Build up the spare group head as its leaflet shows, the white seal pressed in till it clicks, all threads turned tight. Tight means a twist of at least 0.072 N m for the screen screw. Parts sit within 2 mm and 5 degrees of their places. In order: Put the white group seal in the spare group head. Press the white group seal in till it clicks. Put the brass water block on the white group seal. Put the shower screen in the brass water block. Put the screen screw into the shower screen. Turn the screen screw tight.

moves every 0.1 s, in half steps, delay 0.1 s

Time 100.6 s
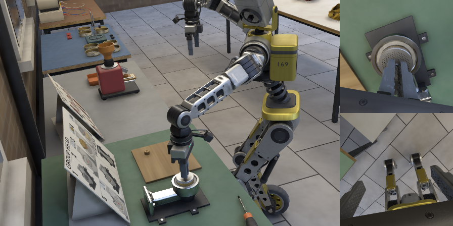C528 R518649691500600500529500596110e548606755 L496694508500600499454499411007e553623550

L500502500500610500500
L500502500500610500500
L500502500500610500500
L500502500500610500500
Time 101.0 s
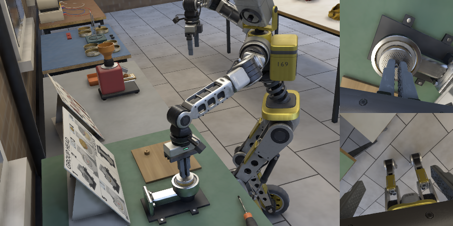C528 R518649691500600500529500596110e548606755 L496694508500600499404500473007e555626549

L500502500500610500500
L500502500502602499500
L500502500502566499500
hold
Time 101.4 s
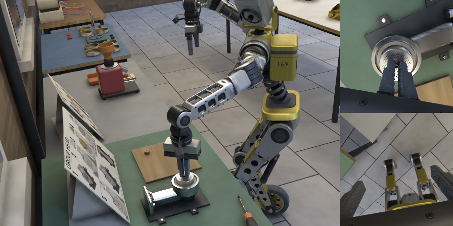C528 R518649691500600500529500596110e548606755 L496694508500600500411500546007e555627548

hold
L500502500500500500500
L500502500500500500510
L500502500500500500509
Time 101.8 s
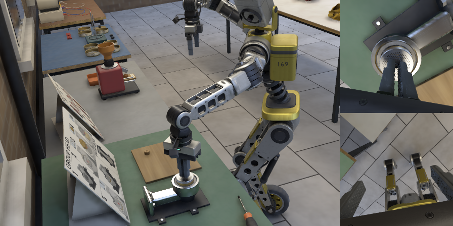C528 R518649691500600500529500596110e548606755 L496694508500600500414500550008e555627548

hold
hold
L500498500500490500500
L500498500500452500500
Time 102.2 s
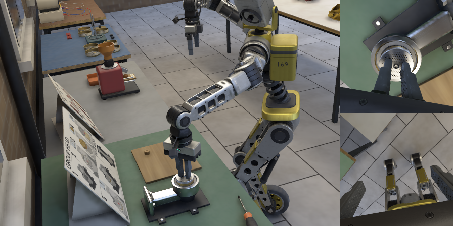C528 R518649691500600500529500596110e548606755 L496694508500600500413500550016e555627548

L500500500500414500500
L500500500500394500500
L500500500500388500500
L500498500500388500500
